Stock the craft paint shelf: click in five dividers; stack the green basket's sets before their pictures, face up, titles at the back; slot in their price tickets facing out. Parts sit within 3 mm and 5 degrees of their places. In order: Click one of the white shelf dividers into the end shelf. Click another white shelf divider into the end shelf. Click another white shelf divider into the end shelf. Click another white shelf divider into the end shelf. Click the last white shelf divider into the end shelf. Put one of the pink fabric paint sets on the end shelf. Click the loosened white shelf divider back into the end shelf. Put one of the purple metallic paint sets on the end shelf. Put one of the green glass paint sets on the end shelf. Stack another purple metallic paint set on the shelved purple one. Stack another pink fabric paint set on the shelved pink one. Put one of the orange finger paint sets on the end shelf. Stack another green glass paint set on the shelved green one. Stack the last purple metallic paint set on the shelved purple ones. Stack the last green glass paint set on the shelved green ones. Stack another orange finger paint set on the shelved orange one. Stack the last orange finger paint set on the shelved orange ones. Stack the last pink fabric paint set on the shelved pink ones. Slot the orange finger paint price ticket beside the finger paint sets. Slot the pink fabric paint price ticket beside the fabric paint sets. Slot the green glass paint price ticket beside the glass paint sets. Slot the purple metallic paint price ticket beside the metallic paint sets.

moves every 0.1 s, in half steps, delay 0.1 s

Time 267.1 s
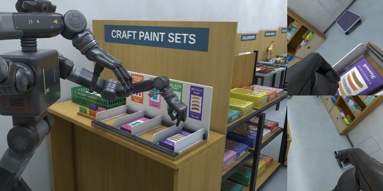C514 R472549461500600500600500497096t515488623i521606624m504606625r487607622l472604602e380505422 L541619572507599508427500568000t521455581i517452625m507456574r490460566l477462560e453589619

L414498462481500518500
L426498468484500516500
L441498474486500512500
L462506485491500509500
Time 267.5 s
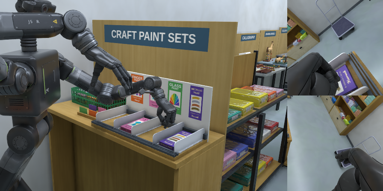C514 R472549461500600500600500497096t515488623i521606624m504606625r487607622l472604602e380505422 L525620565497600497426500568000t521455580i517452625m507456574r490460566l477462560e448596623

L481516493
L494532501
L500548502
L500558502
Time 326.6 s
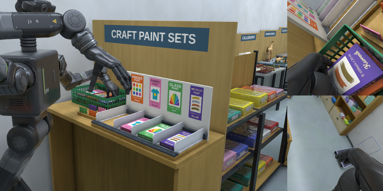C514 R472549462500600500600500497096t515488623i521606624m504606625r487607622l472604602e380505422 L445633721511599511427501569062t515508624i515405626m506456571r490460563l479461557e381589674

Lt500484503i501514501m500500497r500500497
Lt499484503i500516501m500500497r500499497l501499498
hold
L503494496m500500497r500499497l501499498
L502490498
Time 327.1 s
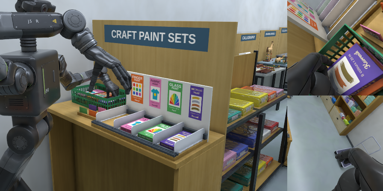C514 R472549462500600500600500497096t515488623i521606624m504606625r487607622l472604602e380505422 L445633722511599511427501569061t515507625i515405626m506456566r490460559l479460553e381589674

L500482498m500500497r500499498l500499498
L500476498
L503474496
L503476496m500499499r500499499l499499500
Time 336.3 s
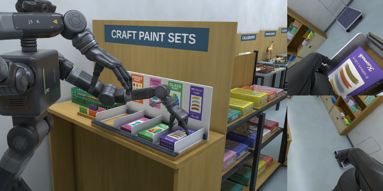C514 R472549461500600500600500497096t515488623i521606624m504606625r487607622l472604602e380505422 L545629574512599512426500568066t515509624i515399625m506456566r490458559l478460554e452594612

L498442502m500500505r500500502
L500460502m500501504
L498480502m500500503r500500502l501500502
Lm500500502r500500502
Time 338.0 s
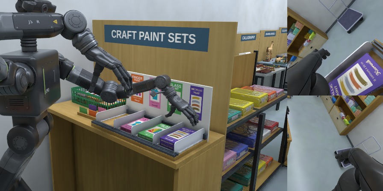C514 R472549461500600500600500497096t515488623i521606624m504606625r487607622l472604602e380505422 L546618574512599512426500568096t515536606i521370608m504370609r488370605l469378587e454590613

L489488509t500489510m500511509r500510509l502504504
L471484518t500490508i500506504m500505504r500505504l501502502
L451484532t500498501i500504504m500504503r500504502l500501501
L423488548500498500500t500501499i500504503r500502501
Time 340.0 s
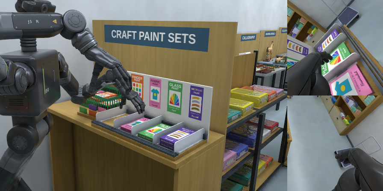C514 R472549462500600500600500497096t515488623i521606624m504606625r487607622l472604602e380505422 L482616613512599511423503563096t515525616i521383617m504382618r488381614l472384594e401607658

hold
hold
L502502500
hold
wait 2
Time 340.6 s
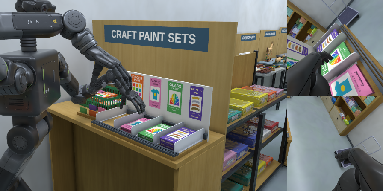C514 R472549462500600500600500497096t515488623i521606624m504606625r487607622l472604602e380505422 L482616613512599511423503563096t515525616i521383617m504382618r488381614l472384594e401607658

B499503500
B495512499
B490525498
B485538498
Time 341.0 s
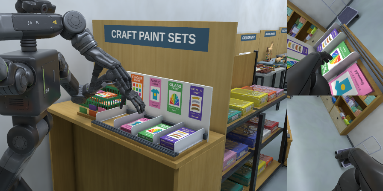C514 R471549463500600501600500496096t515488623i521606624m504606625r487607622l472604602e379505424 L482616614512599511423502563096t515525616i521383617m504382618r488381614l472384594e400607660

B481548498
B478553497
B478555497
B480551497
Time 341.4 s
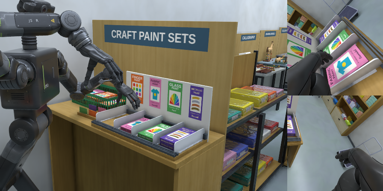C514 R462548486500600500600500496096t515488623i521606624m504606625r487607622l472604602e371504444 L474617637512599511423503564096t515525616i521383617m504382618r488381614l472384594e393607680

B483543497
L505498491502500500500 B486533498
B492520499
hold
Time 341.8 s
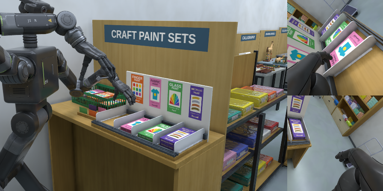C514 R455548504500600500600500495096t515488623i521606624m504606625r487607622l472604602e363505463 L468616654513599510424503564096t515525616i521383617m504382618r488381614l472384594e388607699

hold
hold
hold
hold
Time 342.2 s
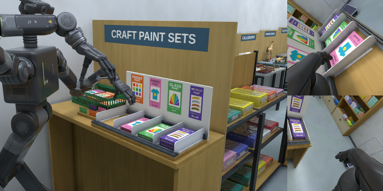C514 R456549501500600501600500495096t515488623i521606624m504606625r487607622l472604602e362505464 L468616653512599511424502565096t515525616i521383617m504382618r488381614l472384594e388607700

hold
hold
hold
hold
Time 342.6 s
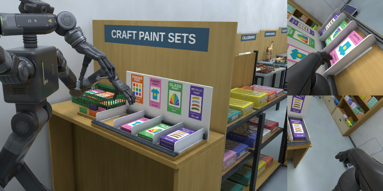C514 R455549503500600500600500495096t515488623i521606624m504606625r487607622l472604602e362505465 L468616654513599511424503565096t515525616i521383617m504382618r488381614l472384594e388607700

L493500507500498500500
L479502521500496500500
L458504545500494502500
L438506566500490502500
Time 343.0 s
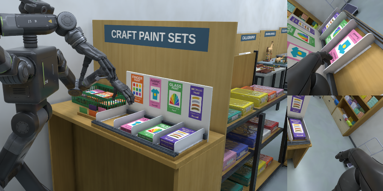C514 R455549503500600500600500495096t515488623i521606624m504606625r487607622l472604602e362505465 L465617656512599511422502563096t515525616i521383617m504382618r488381614l472384594e385607702

L425506589500488502500e386488523
L420506600500486502500e378492508
L422502613502488502500e382494494
L430498618502488502500e399496486
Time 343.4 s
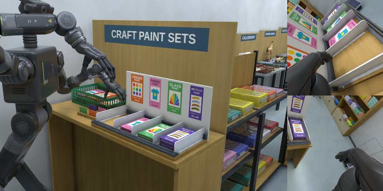C514 R455549503500600500600500495096t515488623i521606624m504606625r487607622l472604602e362505465 L450618674510599512417502556096t515525616i521383617m504382618r488381614l472384594e364604706

L435496624502490502500e418496483
L438496627502490502500e434494483
L440494627502490502500e449492487
L442492627501490504500e463490493
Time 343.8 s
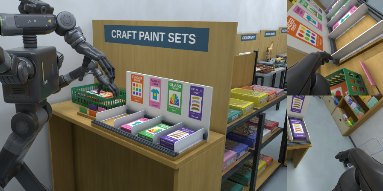C514 R455549503500600500600500495096t515488623i521606624m504606625r487607622l472604602e362505465 L437617699509599513414501550096t515525616i521383617m504382618r488381614l472384594e346603702

L446490630501488504500
L454486631502488502500
L464484630502486502500
L473482624499486504500
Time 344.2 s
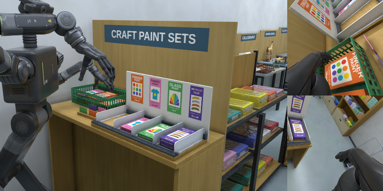C514 R455549503500600500600500495096t515488623i521606624m504606625r487607622l472604602e363505465 L426615725507599514410500543096t515525616i521383617m504382618r488381614l472384594e341601702

L481488606499488504500
L489496583502490502500
L495504552502492502500
L499508524
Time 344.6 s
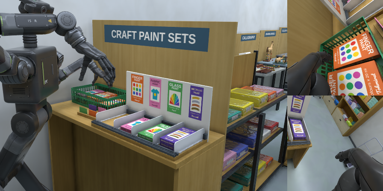C514 R455549503500600500600500495096t515488623i521606624m504606625r487607622l472604602e363505465 L422613745504599514407499536096t515525616i521383617m504382618r488381614l472384594e343596707

L501506506
hold
hold
hold
hold
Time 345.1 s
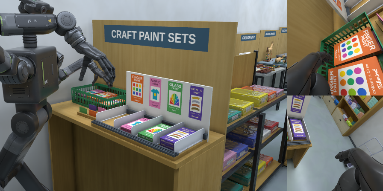C514 R455549503500600500600500495096t515488623i521606624m504606625r487607622l472604602e363505465 L422614747504599514406498535096t515525616i521383617m504382618r488381614l472384594e344595708

L504498499
L505498497
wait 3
L502500500500508500500
L500500500500516500500
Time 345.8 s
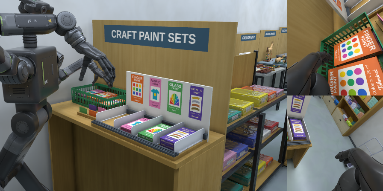C514 R455549503500600500600500495096t515488623i521606624m504606625r487607622l472604602e363505465 L422614747504599514406498535096t515525616i521383617m504382618r488381614l472384594e344595708

L500502500500528500500
L500504498500536498500
L500506500500540498500
L500508500500538500500
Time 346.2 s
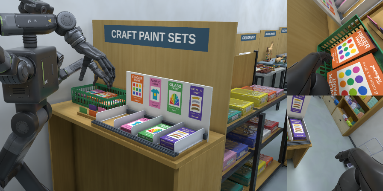C514 R455549503500600500600500495096t515488623i521606624m504606625r487607622l472604602e363505465 L422615747506599514414499550096t515525616i521383617m504382618r488381614l472384594e346594710

L500526500500530500500
L502544498500522500500
L500556498
L502554498
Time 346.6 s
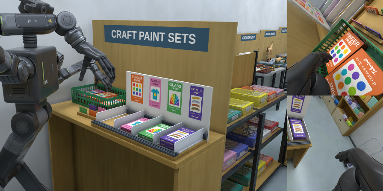C514 R455549503500600500600500495096t515488623i521606624m504606625r487607622l472604602e363505465 L422620747510599512427499568096t515525616i521383617m504382618r488381614l472384594e348592711

L502546498
L502534498
L502528498
L500526498
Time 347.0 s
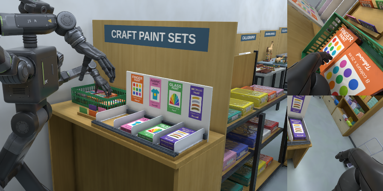C514 R455549503500600500600500495096t515488623i521606624m504606625r487607622l472604602e362505465 L422630747510599512428499569096t515525616i521383617m504382618r488381614l472384594e348595710

L500522498
L500522498t500499500
L500520500t501498501
L500518502t502497501
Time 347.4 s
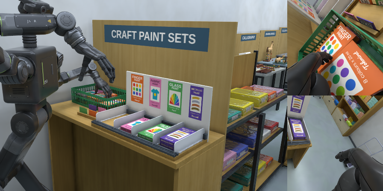C514 R455549502500600500600500495096t515488623i521606624m504606625r487607622l472604602e363505465 L422632747509599514428497569096t514526615i521383617m504382618r488381614l472384594e348596709

L500516502494502497500
Lt502496501
Lt502496502
L500512502t502496502
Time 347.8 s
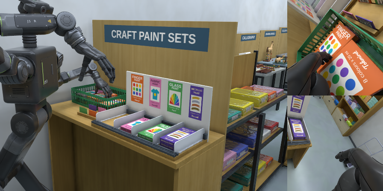C514 R455549503500600500600500495096t515488623i521606624m504606625r487607622l472604602e363505465 L422633747508599515428495569096t514526615i521383617m504382618r488381614l472384594e348596709

L500504500t503496502
L500490500t502495502
L500470500
L500452500e495484509
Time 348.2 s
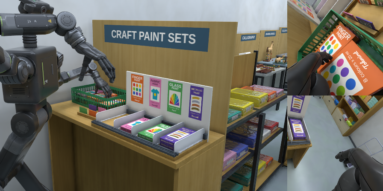C514 R455549503500600500600500495096t515488623i521606624m504606625r487607622l472604602e363505465 L422632747508599513428497570096t516523616i521383617m504382618r488381614l472384594e348595709

L500438498t500501500
L503436496t499502499
L502440498t499503499
L502450498
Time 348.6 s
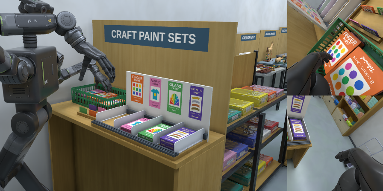C514 R455548503500600500600500495096t515488623i521606624m504606625r487607622l472604602e363505465 L422620747510599512428499569096t516523616i521383617m504382618r488381614l472384594e348592712

L502466498
L502480498
hold
L502496498
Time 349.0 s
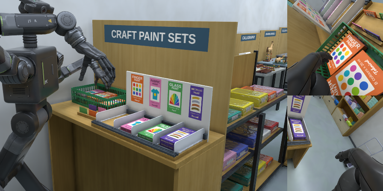C514 R455549503500600500600500495096t515488623i521606624m504606625r487607622l472604602e363505465 L422614747510599512428499569096t515524616i521383617m504382618r488381614l472384594e349590713

hold
hold
L502510498
L502526498
L502548498500498500500
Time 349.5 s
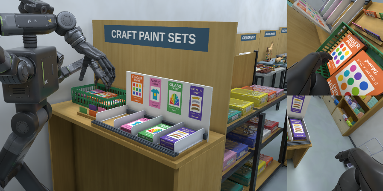C514 R455549503500600500600500495096t515488623i521606624m504606625r487607622l472604602e363505465 L422616747510599512428499569096t515524616i521383617m504382618r488381614l472384594e349590713

L502562498
L502558498
L502546498
L502532498
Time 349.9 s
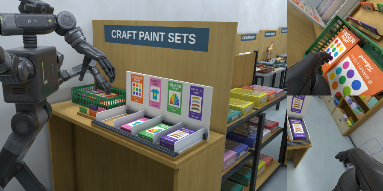C514 R455549503500600500600500495096t515488623i521606624m504606625r487607622l472604602e363505465 L422627747510599512428499569096t515524616i521383617m504382618r488381614l472384594e348594711

L500526498
L500522498
L502522498
L502522498
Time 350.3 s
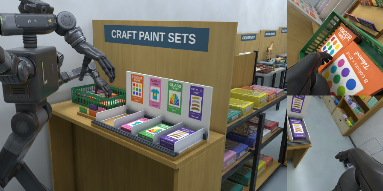C514 R455549503500600500600500495096t515488623i521606624m504606625r487607622l472604602e363505465 L422632747510599512428499569096t515525616i521383617m504382618r488381614l472384594e348596709

L500522500
L500520502t500498501
Lt501497501
hold
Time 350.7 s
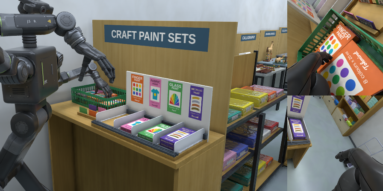C514 R455549502500600500600500495096t515488623i521606624m504606625r487607622l472604602e363505465 L422633747508599515427496569096t515526615i521383617m504382618r488381614l472384594e348596709

hold
Lt501496502
L498512502
L498504502
L500490502t501495502
L500472500
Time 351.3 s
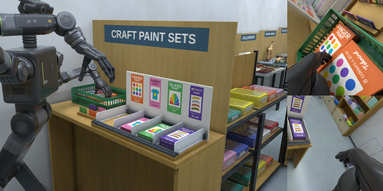C514 R455549503500600500600500495096t515488623i521606624m504606625r487607622l472604602e363505465 L422633747508599515427495569096t514525615i521383617m504382618r488381614l472384594e348595709

L502452500
L502438498t500501500
L503436496t500503499
L503440496e500476514
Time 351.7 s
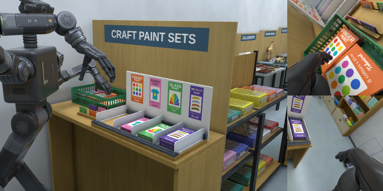C514 R455548503500600500600500495096t515488623i521606624m504606625r487607622l472604602e363505465 L422625747510599512427499569096t516521617i521383617m504382618r488381614l472384594e348594711

L502450498
L502464498
L502480498
hold
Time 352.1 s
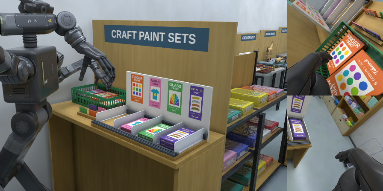C514 R455549503500600500600500495096t515488623i521606624m504606625r487607622l472604602e363504465 L422615747510599512428499569096t516524616i521383617m504382618r488381614l472384594e348590713

hold
hold
L497492504t499495503i500505503m500505503r500505503l500505504
L488486511i500510506
L470480526i500506504m500505503r500505503l500505504
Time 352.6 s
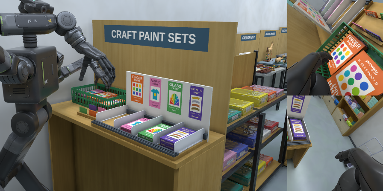C514 R455549503500600500600500495096t515488623i521606624m504606625r487607622l472604602e363504465 L422614747510599512428499569096t515524616i521383617m504382619r488382615l472385595e348590713

L449482546i500504502m500505503r500504503l500505503
L426488567500502500500i500502502m500505503r500504503l500504503e478464513
L410496581t500499501r500504503l500503502e476454517
L415504577500500500500t500498501e486462514
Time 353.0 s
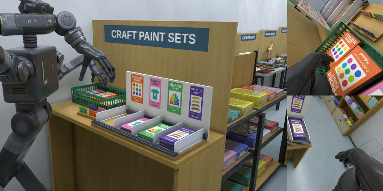C514 R455549503500600500600500495096t515488623i521606624m504606625r487607622l472604602e362505465 L412611756510599511428500569096t515519619i521390622m504389623r488388619l472392600e346586715

L433512562t500496502i500504501e498474512
L458514539500500500500t501486504i500508502m500505501
L479514519t501497501i500500499m500501500
Li501494498m500499500
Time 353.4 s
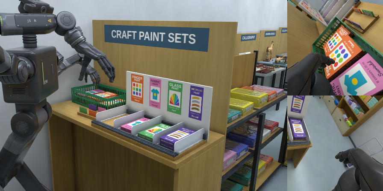C514 R455548503500600500600500495096t515488623i521606624m504606625r487607622l472604602e363505465 L398613769511599511428501569096t515514622i521398625m504392624r488391621l472394601e345580717

Lt500505499
hold
Li500498499
hold
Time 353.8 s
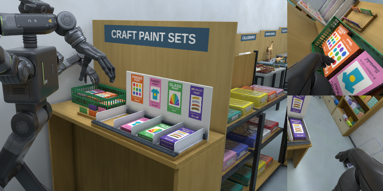C514 R455549503500600500600500495096t515488623i521606624m504606625r487607622l472604602e363505465 L397614770511599511428500569096t515514622i521392624m504391624r488391621l472394601e345580717

L500504498t500501499i500498498m500499499r500499499l500499499
L499512496i500496498
L497522494i500496498
L497530495t500501500i500496498
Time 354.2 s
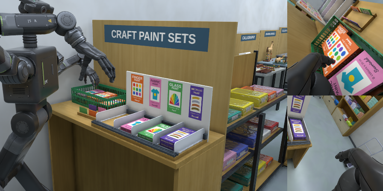C514 R455549503500600500600500495096t515488623i521606624m504606625r487607622l472604602e363505465 L396615770511599511428500569096t515515621i521395624m504391624r488390620l472393600e345580717

L499538496
L500548498
L502548498
L502542498
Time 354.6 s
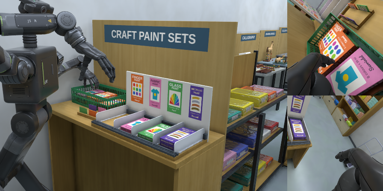C514 R455549503500600500600500495096t515488623i521606624m504606625r487607622l472604602e363505465 L396623769511599511428500569096t515516621i521395624m504390623r488390620l472393600e344583715

L502532498
L500528498
L500524498500500502500i500496498
L500522498i501498498
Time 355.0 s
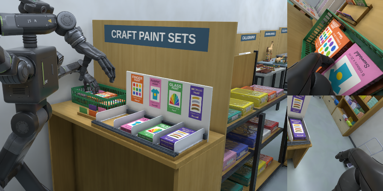C514 R455549503500600500600500495096t515488623i521606624m504606625r487607622l472604602e363505465 L396630769511599511428501569096t515516621i521392623m504390623r488390620l472393600e346585715

L500514500i501499498
Li501500498
hold
hold
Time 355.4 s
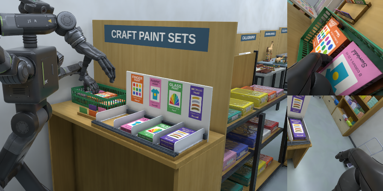C514 R455549503500600500600500495096t515488623i521606624m504606625r487607622l472604602e363505465 L396634769511599510428501569096t515516621i521389621m504390623r488390620l472393600e346586714

hold
hold
Li500501501
hold
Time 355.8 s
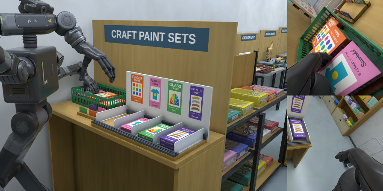C514 R455549503500600500600500495096t515488623i521606624m504606625r487607622l472604602e363505465 L396634769510599510428500569096t515516621i521389620m504390623r488390620l472393600e346586714

L502496498i500502502
hold
L502496498
Li500502501
hold
